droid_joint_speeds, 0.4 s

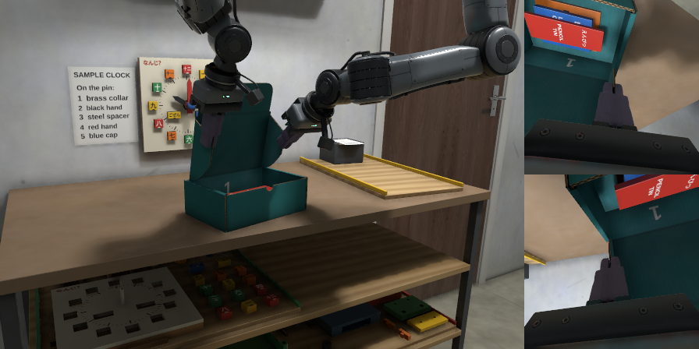R joints -16 2 -45 97 71 -28 3, 376 -141 161, 69 -35 -63, 47 88 2, 2. L joints 47 25 -78 92 -57 -48 112, 469 44 181, 33 -13 -94, 35 94 -1, 2. Torso joints 652. Base. Camera -19 775 314, 43 -87 -23, -89 -45 1

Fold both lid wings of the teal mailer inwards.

[-0.05, -0.12, -0.08, -0.70, 0.00, 0.98, 0.61, 1.00, -0.05, 0.38, -0.86, 0.36, 2.08, -0.11, -1.00, 1.00, -0.001, 0.000, 0.000, 0.000]
